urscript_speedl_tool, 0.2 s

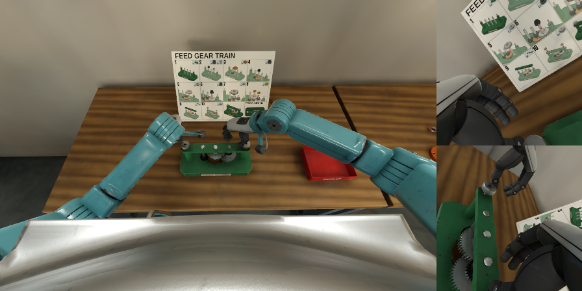R 63 555 340, 0 100 0, -83 0 56, 29, tips 19 29 124, 24 73 125, 6 73 125. L -141 555 357, 0 100 0, 28 0 -96, 27, tips 13 -31 123, 24 -73 125, 6 -72 125. Base. Camera 697, 0 87 50, 100 0 0

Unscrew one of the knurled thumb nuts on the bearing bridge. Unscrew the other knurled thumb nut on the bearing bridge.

speedl(in_tool([0.010, -0.047, 0.001, 0.00, 0.00, 0.00]), a=5) # right
rq_move(158) # right
set_thumb([-0.002, -0.018, 0.002]) # right
set_index([0.000, 0.000, 0.000]) # right
set_middle([0.000, 0.000, 0.000]) # right
speedl(in_tool([-0.012, 0.048, 0.001, 0.00, 0.00, 0.00]), a=5) # left
rq_move(163) # left
set_thumb([0.002, 0.021, 0.003]) # left
set_index([0.000, 0.000, 0.000]) # left
set_middle([0.000, 0.000, 0.000]) # left
set_base([0.000, 0.000, 0.00])
